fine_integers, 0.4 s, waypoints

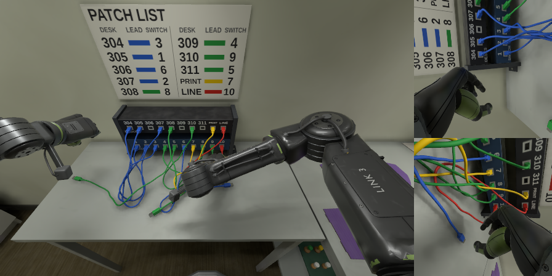R 437 -55 877, 14 -59 -80, 97 22 1, 16, tips 15 25 124, 15 69 126, 6 43 74, -10 40 66, -22 39 59. L 492 412 1005, 44 55 -71, -78 62 -1, 16, tips 15 -25 124, 15 -69 125, 6 -43 74, -10 -40 66, -22 -39 59. Base. Head 0 42. Camera 106 3 1354, 75 0 -67, 0 -100 0
43726,-5524,87730,16068,20124,-5298,1560,1473,2529,12420,1511,6856,12561,585,4321,7361,-979,4015,6592,-2159,3891,5921,49197,41175,100468,-10478,21606,4234,1556,1493,-2530,12417,1495,-6856,12505,590,-4317,7357,-956,-4032,6566,-2150,-3882,5941,0,0,0,-3,7262

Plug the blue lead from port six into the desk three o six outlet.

43842,-6298,83561,16270,20129,-5340,1616,1475,2519,12407,1494,6843,12552,571,4347,7365,-982,4054,6582,-2114,3968,5873,49209,41151,100489,-10473,21597,4241,1539,1535,-2524,12417,1461,-6841,12461,573,-4328,7332,-958,-4037,6522,-2119,-3890,5896,21,1,-5,-1,7264
